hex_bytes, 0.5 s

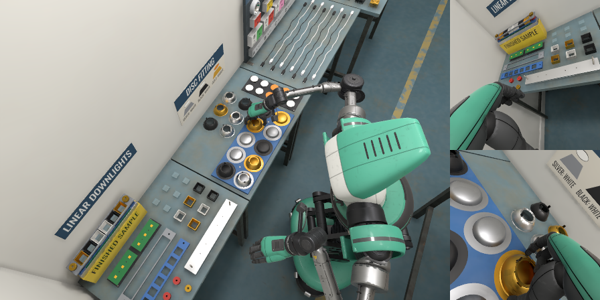R 63 1290 881, 0 100 0, -100 0 10, 50, tips 15 2 124, 15 91 125, 6 43 68, -10 40 59, -22 40 53. L 80 1081 229, 0 100 0, 100 0 -2, 96, tips 15 12 123, 21 -106 124, 4 -106 125, -13 -107 122, -28 -104 102. Base. Camera 1318, -6 87 49, 100 7 0

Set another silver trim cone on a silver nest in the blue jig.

86E98F56F7FB80179E7CA8008008007FF7F280080080A82A8027F98188067E8818800800800800800800000800800800800800800800800800800800800800800800800800800
